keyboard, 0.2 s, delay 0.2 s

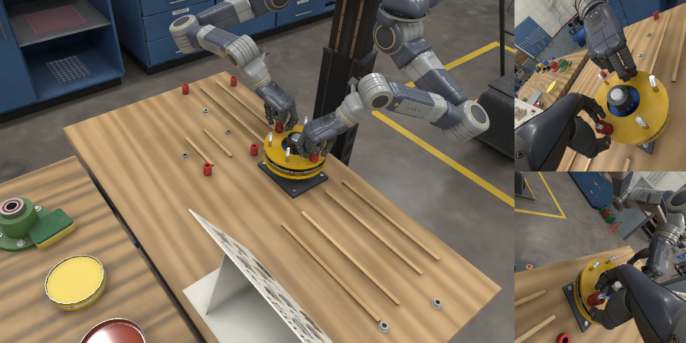R 93 756 985, 1 100 -2, 93 -1 -37, 32, tips 15 24 124, 24 71 125, 6 71 125, -10 41 59, -22 40 54. L 185 757 862, 0 100 -1, 100 0 0, 32, tips 15 -23 124, 24 -71 125, 5 -70 125, -10 -42 59, -22 -40 54. Base. Camera 896, 3 70 72, 100 -4 0

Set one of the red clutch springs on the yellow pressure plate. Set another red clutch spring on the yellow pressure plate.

R> r8 w1 ring 0 0 1 little -1 0 1 L> r8 ring 0 0 1 little 0 0 1
